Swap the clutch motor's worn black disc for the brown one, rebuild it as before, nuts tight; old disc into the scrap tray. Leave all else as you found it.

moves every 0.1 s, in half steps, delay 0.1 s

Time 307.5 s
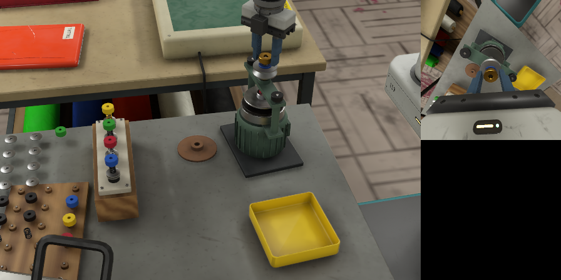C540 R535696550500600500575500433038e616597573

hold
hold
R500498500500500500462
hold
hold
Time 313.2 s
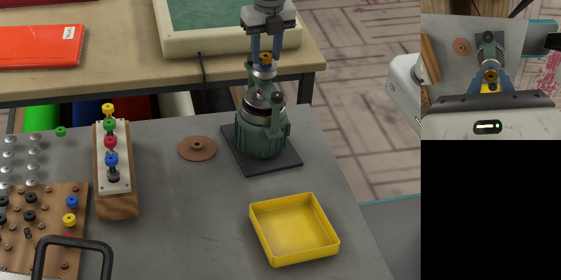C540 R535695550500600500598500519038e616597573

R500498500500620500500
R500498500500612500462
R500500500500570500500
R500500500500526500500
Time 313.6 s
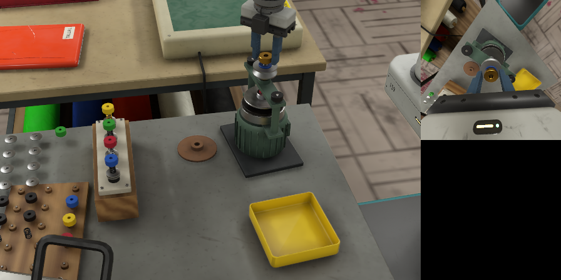C540 R535695550500600500579500439038e616597573

hold
R500500500500492500500
R500500500500452500500
R500500500500408500500
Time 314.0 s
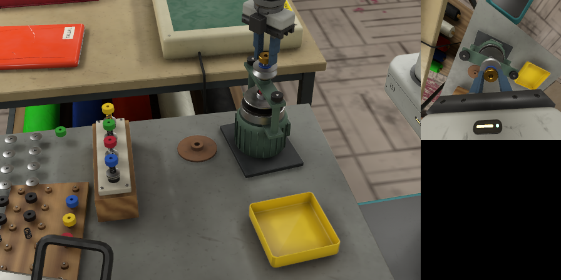C540 R535695550500600500573500431031e616597573

R500500500500384500500
R500500500500380500500
R500500500500382500500
R500500500499382502500
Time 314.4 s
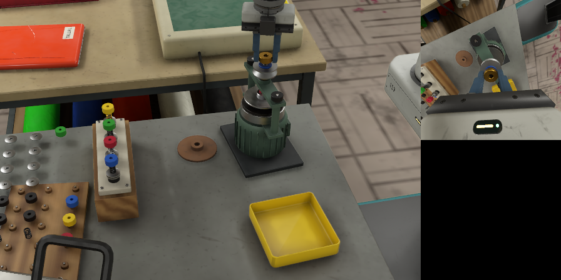C540 R535695550500600500600500500031e616597573

R500500500499380502500
R500500500499380502500
R500500500499382502500
R500500500499382502500
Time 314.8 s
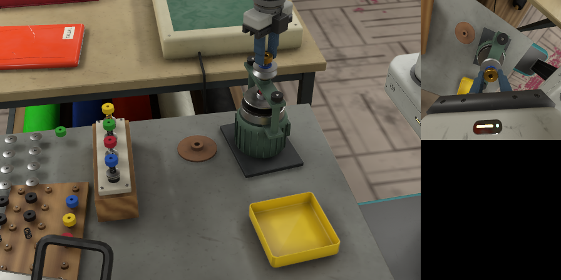C540 R535695550500600500564500577031e616597573

R500500500499380502500
R500500500499380502500
R500500500499382502500
R500500500499382502500
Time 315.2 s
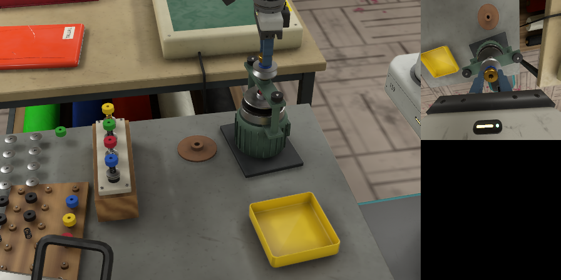C540 R535695550500600500482500598031e616597573

R500500500499380502500
R500500500500380500500
R500500500500382500500
R500500500500382500500
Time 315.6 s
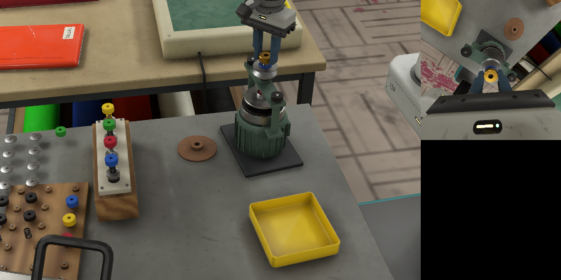C540 R535695550500600500413500550031e616597573

R500500500500380500500
R500500500499380502500
R500500500500380500500
R500498500500382500500
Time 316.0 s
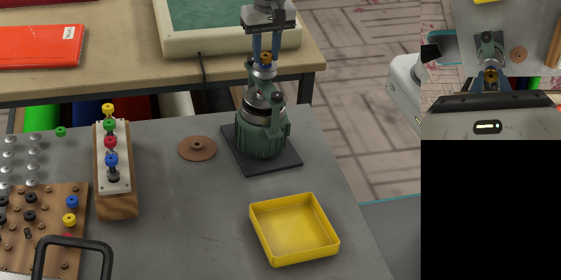C540 R535695550500600500406500466031e616597573

R500496500499382502500
R500494500499388502500
R502496501500428500500
R500498500
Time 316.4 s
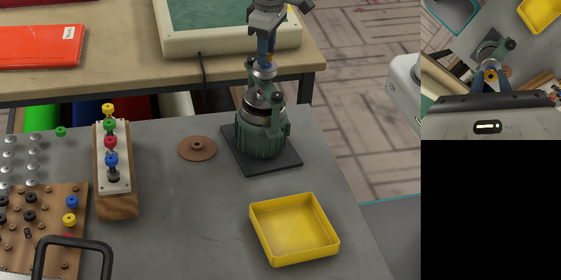C540 R535694550500600500464500407031e617597573

hold
hold
R502484501
R502468496
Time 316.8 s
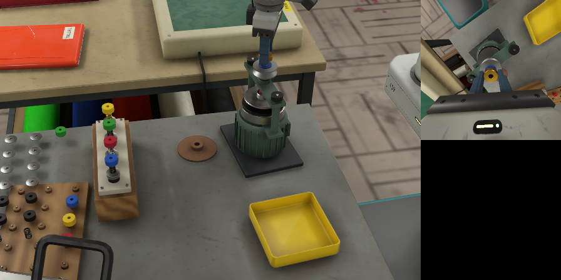C540 R535694550500600500475500403031e617597573

R500458478500504500500
R499460450500510500500
R496476415500520500500
R498498391500530500500
